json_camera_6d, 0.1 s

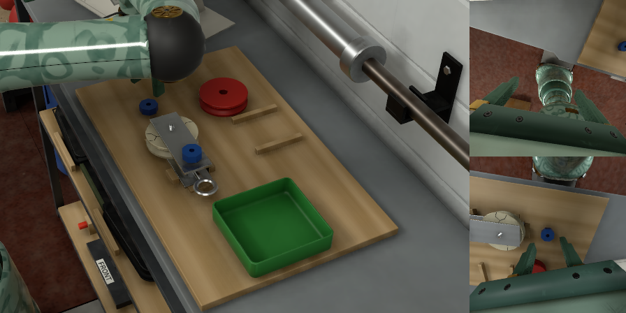R -154 -131 1375, 0 72 69, -74 -46 49, 48. L -389 -317 1401, -2 74 67, 50 58 -64, 110. Camera 909, 2 -74 -67
{"right": {"position": [-0.154, -0.131, 1.375], "rotation": [-0.672, 0.517, -0.531, -0.741, -0.464, 0.486], "gripper": 0.048}, "left": {"position": [-0.389, -0.317, 1.401], "rotation": [0.865, -0.325, 0.383, 0.502, 0.584, -0.637], "gripper": 0.110}}

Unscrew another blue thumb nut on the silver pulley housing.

{"right": {"position": [-0.146, -0.139, 1.345], "rotation": [-0.915, 0.283, -0.288, -0.403, -0.628, 0.666], "gripper": 0.048}, "left": {"position": [-0.389, -0.317, 1.400], "rotation": [0.864, -0.326, 0.382, 0.502, 0.584, -0.637], "gripper": 0.110}}
